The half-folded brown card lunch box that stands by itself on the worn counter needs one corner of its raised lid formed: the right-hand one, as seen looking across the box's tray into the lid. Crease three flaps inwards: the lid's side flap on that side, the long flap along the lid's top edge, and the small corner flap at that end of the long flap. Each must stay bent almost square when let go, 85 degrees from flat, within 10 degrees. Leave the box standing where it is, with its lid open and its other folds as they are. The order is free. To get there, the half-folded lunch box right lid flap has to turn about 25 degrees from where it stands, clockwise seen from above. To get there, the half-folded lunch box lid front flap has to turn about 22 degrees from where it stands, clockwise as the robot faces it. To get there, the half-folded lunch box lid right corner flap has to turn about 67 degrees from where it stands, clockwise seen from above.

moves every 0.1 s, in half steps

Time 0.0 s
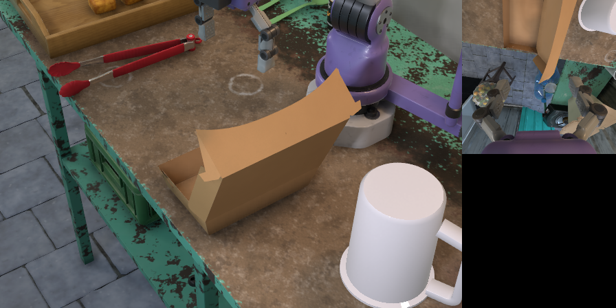C543 R496632437500600500573500432082

R500500500500500500460
R488506500497492504460
R468516500491478509460
R449526499488462514500
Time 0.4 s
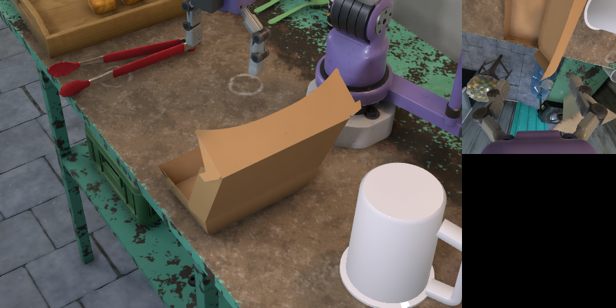C543 R491634437496600495580501441080

R435532499487452520500
R431540499491446521460
R431548499496442519463
R437560498499440510500
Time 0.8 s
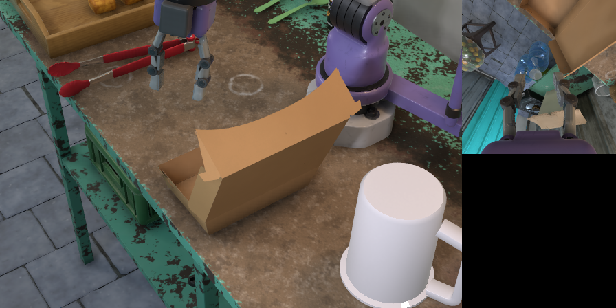C543 R477644436487598486597510478042

R451576494498440502500
R470584490495440493500
R486582488494442487500
R496580486494442483500
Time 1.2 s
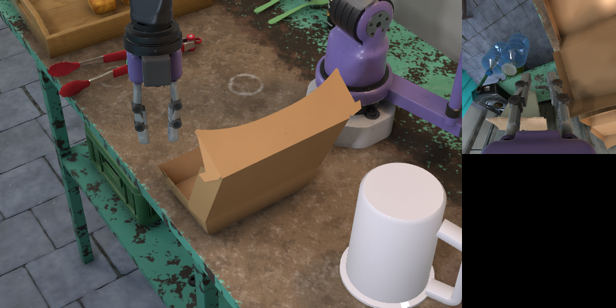C543 R471662434501598480597503522016

R502578488493442479500
R507574489491444481500
R507570489490446483500
R505558491490454487500
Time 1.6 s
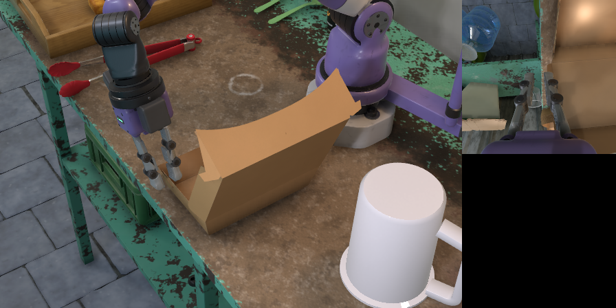C543 R472678432524595479579493560015

R503542496493466491500
R502524498495480495500
hold
R500502500500498500500
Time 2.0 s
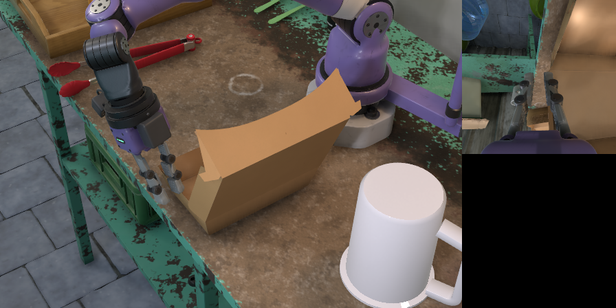C543 R473683431530593480570493571015

hold
hold
R509500495
R525502489
R532506486
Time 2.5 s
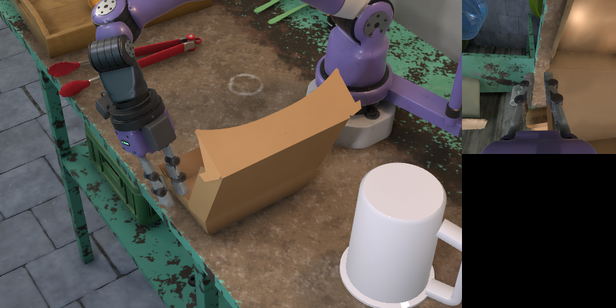C543 R475683430530593480570493571015

R531510488
R527510488
R523508491
R515504494
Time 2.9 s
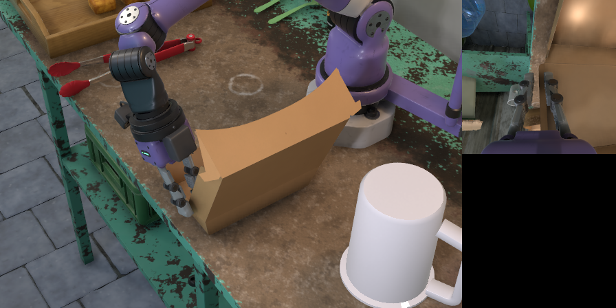C543 R481685427530593480570493571015

hold
hold
R500500500500500500486
hold
hold
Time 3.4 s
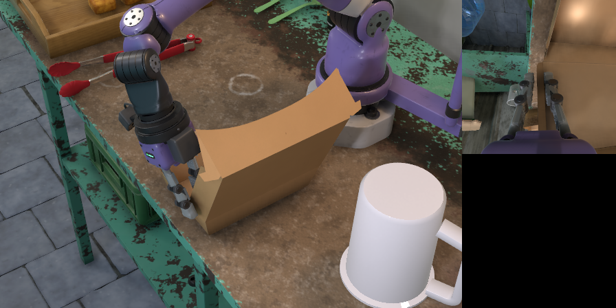C543 R482686427530593480571493571014

hold
hold
hold
hold
